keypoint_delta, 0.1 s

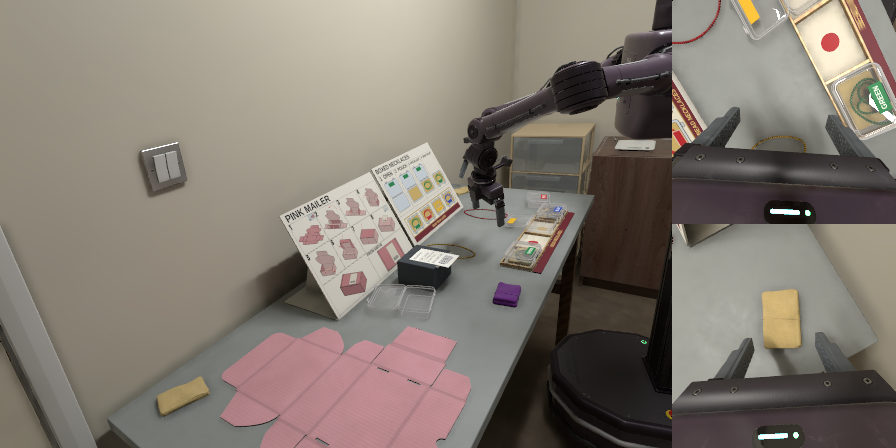R 540 546 1818, -44 87 -24, -48 0 88, 78. L 421 489 1216, 19 95 25, 32 18 -93, 110. Base. Camera 605, -4 36 93, 99 11 0

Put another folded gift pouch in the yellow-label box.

R498502500500499499500500499 L498501502500500500500501500 B499500500
